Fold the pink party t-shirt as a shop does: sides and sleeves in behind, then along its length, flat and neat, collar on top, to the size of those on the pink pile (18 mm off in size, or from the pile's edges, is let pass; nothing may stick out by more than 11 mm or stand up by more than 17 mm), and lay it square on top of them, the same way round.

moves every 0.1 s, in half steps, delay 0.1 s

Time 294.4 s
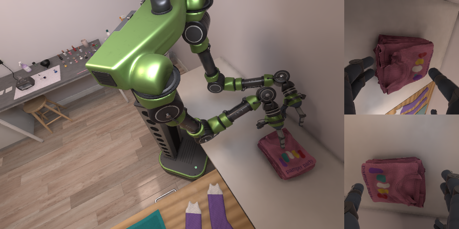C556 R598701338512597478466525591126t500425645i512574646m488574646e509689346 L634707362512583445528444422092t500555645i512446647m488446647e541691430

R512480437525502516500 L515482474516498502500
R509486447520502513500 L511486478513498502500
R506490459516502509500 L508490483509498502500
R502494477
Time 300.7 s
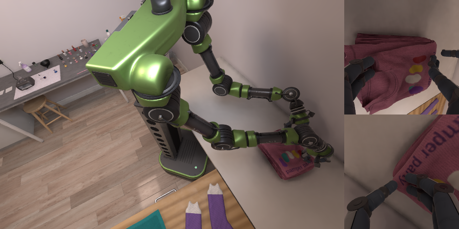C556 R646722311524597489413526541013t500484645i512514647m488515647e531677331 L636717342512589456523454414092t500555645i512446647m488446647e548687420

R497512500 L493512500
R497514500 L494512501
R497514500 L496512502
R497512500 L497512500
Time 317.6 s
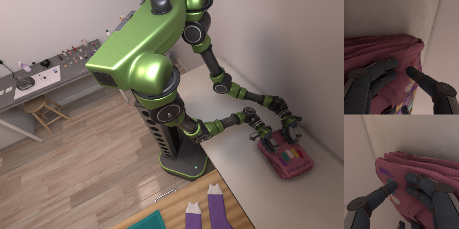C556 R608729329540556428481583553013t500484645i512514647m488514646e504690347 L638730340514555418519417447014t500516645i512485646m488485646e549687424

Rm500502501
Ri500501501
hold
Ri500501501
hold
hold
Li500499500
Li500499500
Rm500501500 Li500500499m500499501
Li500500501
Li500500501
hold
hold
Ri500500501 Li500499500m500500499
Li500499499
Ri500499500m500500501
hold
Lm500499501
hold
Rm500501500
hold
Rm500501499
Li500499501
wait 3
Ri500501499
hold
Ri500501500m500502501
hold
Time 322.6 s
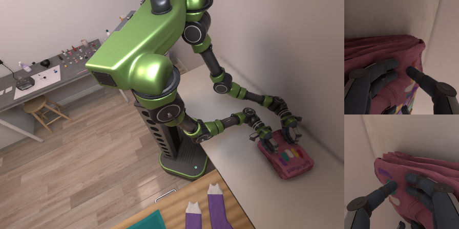C556 R608730329540556428481583553013t500484645i512514647m488514646e505690347 L638731341514555418519417447013t500516645i512486646m488486647e550687424

R494500498 L505500504m500498500
L505498506
R494500501i500501500 L506498505i500498500
R494498501 L506498505
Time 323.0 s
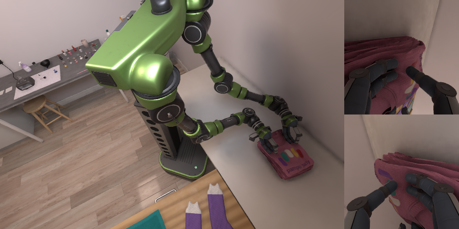C556 R607730329540556428481583553013t500484645i512514647m488514646e504690347 L639731341514555418519417447013t500516645i512486646m488486646e551686424

L505498504i500498501
R496500499 L503498502m500498501
Rm500502501 L502500501
R496504499 L500502500
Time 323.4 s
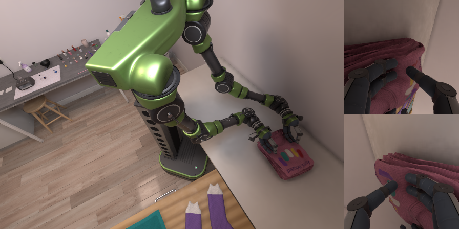C556 R607730329540556428481583553013t500484645i512514647m488514647e503691347 L641731342514555418519417447014t500516645i512484647m488486646e552686424

R497506498 L499506502
R498508499 L499508502
R498506499 Li500500499
L498504499i500501499
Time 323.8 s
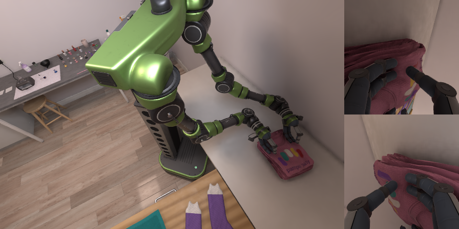C556 R606731329540556428481583553013t500484645i512514647m488515647e504691347 L641732342514555418519417447014t500516645i512484647m488485647e553685424

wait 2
Ri500502499
Rm500501500
hold
Ri500501501 Li500500501
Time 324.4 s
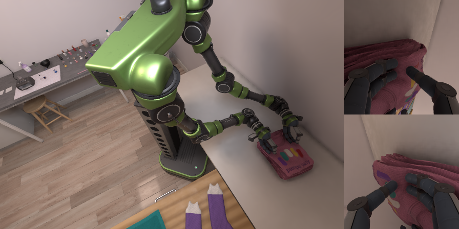C556 R606731329540556428481583553013t500484645i512515646m488514647e504691347 L641732342514556418519417447013t500516645i512485646m488486647e553685424

hold
hold
Rm500502500
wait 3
R498492499 L497492500
R498484499 L497482500
R497472500 L497470500m500497500
R497462500497500500500 L497460500
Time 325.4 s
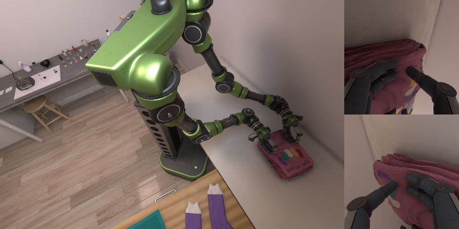C556 R606731329540556428481583553014t500484645i512515647m488515646e503691347 L641731342514556418519417447013t500516645i512485647m488486647e552686424

R497452500i500499500 L498452499m500498500
R500448497m500499500 L498446499500500497500m500501500
R502452487 L500450493
R508458473 L502458484m500502500
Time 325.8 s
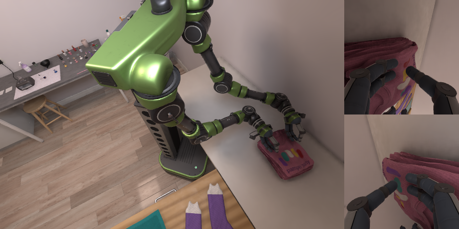C556 R606723329540555427481583552014t500484645i512515647m488516647e502691346 L641724342514555418519417447014t500516645i512485647m488483647e550687425

R513466462 L505466476
R518474456 L507472470
R519480452 L506480469
R517484450 L506484469
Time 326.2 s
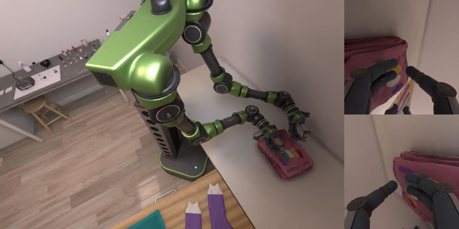C556 R609717323540555427481583552013t500484645i512514647m488515646e502691344 L642718339515555418518417447014t500516645i512485647m488485647e550686424

R518488449 L504488468
R517492450500498500500 L504490471
R520496450 L504496471
R520500450 L506500472
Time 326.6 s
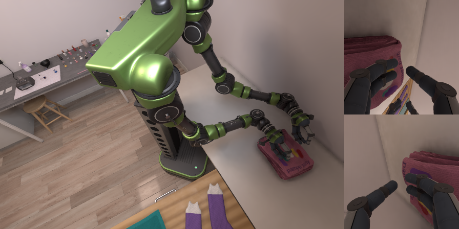C556 R612715315540555427481583552013t500484645i512514647m488515646e503691342 L643716334515555418518417447014t500516645i512485647m488485647e553685422

R520502450 L505502474
R518504449 L504504475
R517506453 L502506477
R516506459 L503506480
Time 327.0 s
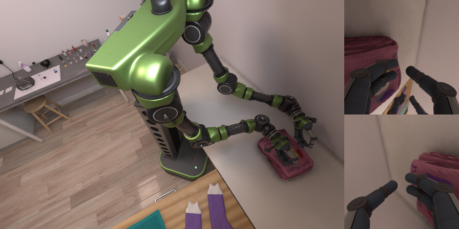C556 R616716307540556427480583552013t500484645i512514647m488515646e505691340 L644716330515555418518417447014t500516645i512485647m488485647e555683419

R512508467 L502508484
R508506476 L501506488
R504504485
hold
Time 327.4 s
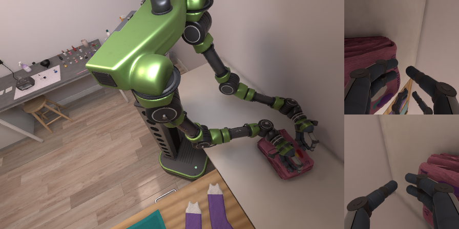C556 R618717300541555427480583552013t500484645i512514647m488515646e507690339 L645718326515555418518417447014t500516645i512485647m488485647e557681417

hold
hold
R500514503 L497512500
R502530504500502497500 L497526500
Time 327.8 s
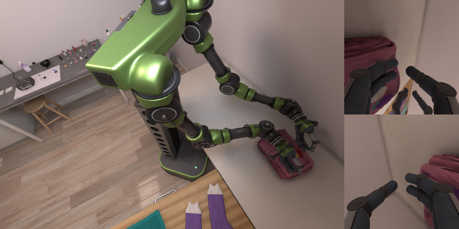C556 R619717299541555427480583552013t500484645i512514647m488515646e507690339 L645718325515555418518417447014t500516645i512485647m488485647e558681417

R502540504 L497538500
R502540501 L498538499499500502500
R500536500 L497536500
R497534500 L497530500
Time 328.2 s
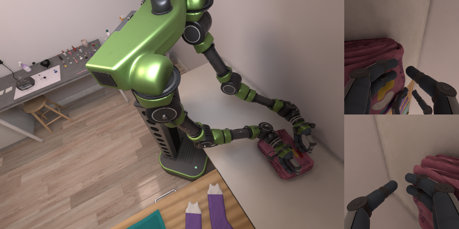C556 R620724299541555427482583552013t500484645i512514647m488515646e510689339 L645725325514555418519417448014t500516645i512485647m488485647e559680416

R496528499 L499528502
R496524499 L500522503
R496520499i500501500 L502518501
R496518499 L500516503i500500499
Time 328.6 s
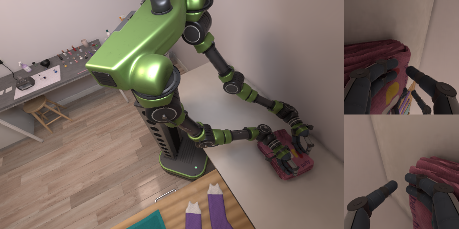C556 R619729299541555427482583552012t500484645i512514647m488514646e511689339 L645729325514555418519417448013t500516645i512486647m488486647e562677415

R496514499 L500514503
R496510499 L499510502i500499500
hold
Ri500502501m500502501 L497500500
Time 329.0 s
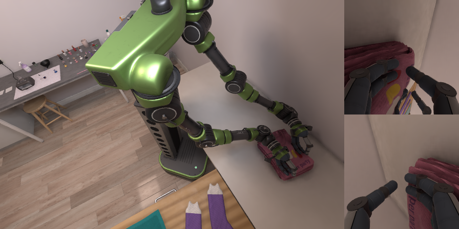C556 R619731299541555427482583552012t500484645i512513646m488514646e511688339 L646732326514555418519417448012t500516645i512487646m488487646e565675414

R498494499 L497490500i500497500m500498500
R498482499 L497480500
R498466499i500502500 L497466500
R496456499 L497456500i500498501
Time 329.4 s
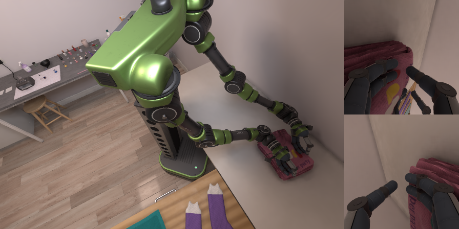C556 R619730299541555427482583553013t500484645i512515647m488514647e511688339 L646730326514555418519417448013t500516645i512485646m488486646e564676414

R497450500 L499448502i500499501
R496450502i500499500 L497450500i500501500
R496456509i500499500m500499500 L498456503503500500500m500501500
R494462521 L496464509
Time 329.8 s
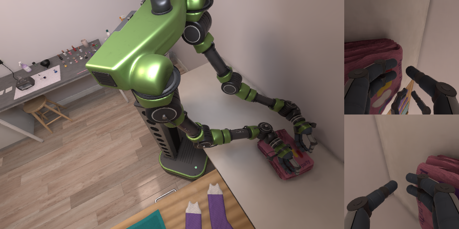C556 R619722299541555427482583552014t500484645i512515647m488515647e509690339 L646722326514555418519417447014t500516645i512484647m488485646e560679416

R490472537 L495468516506498502500i500501500
R486480552 L494472525509498502500
R485494561 L492472531510498503500
R485504564 L490468537513498502500
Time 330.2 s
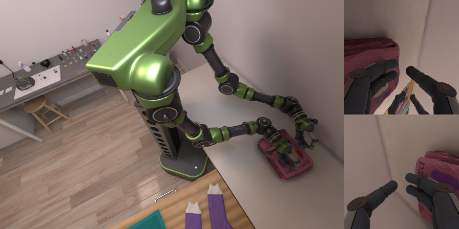C556 R617718305541555427482583552013t500484645i512515647m488514647e507690340 L645717329515559420520420444013t500516645i512485646m488486646e557682418

R486518552 L491466543515498504500
R490526537 L491462546518498503500
R494534518 L491462548518498503500
R497536508 L489458549519496504500
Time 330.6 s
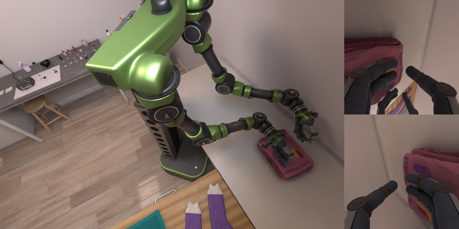C556 R616721314541555427482583552013t500484645i512515647m488514647e507690343 L644712336514566426522425437013t500516645i512485646m488486646e553685421

R499536502 L489458552519496504500
R497532500 L489456552519498504500
R496528499 L489458552519498504500
R496524499 L489462549518498503500
